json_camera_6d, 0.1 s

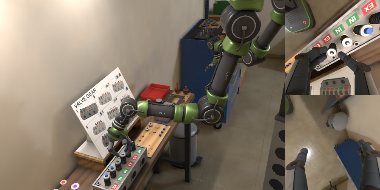R 506 -141 1995, -5 71 70, -69 -53 49, 126, tips 0 -75 146, 12 74 147, -12 74 147. L -95 264 1326, 13 84 52, -91 30 -27, 27, tips 0 22 146, 12 -21 146, -12 -22 147. Base. Camera 1867, -8 -86 -50
{"right": {"position": [0.506, -0.141, 1.995], "rotation": [-0.723, 0.463, -0.513, -0.690, -0.533, 0.490], "gripper": 0.126, "thumb": [0.000, -0.075, 0.146], "index": [0.012, 0.074, 0.147], "middle": [-0.012, 0.074, 0.147]}, "left": {"position": [-0.095, 0.264, 1.326], "rotation": [0.384, 0.441, -0.811, -0.915, 0.303, -0.268], "gripper": 0.027, "thumb": [0.000, 0.022, 0.146], "index": [0.012, -0.021, 0.146], "middle": [-0.012, -0.022, 0.147]}, "base": [0.000, 0.000, 0.000]}

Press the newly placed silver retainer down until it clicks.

{"right": {"position": [0.506, -0.141, 1.995], "rotation": [-0.723, 0.463, -0.513, -0.690, -0.533, 0.490], "gripper": 0.126, "thumb": [0.000, -0.075, 0.146], "index": [0.012, 0.074, 0.147], "middle": [-0.012, 0.074, 0.147]}, "left": {"position": [-0.108, 0.266, 1.322], "rotation": [0.383, 0.433, -0.816, -0.919, 0.265, -0.291], "gripper": 0.027, "thumb": [0.000, 0.022, 0.146], "index": [0.012, -0.020, 0.146], "middle": [-0.012, -0.021, 0.147]}, "base": [0.000, 0.000, 0.000]}
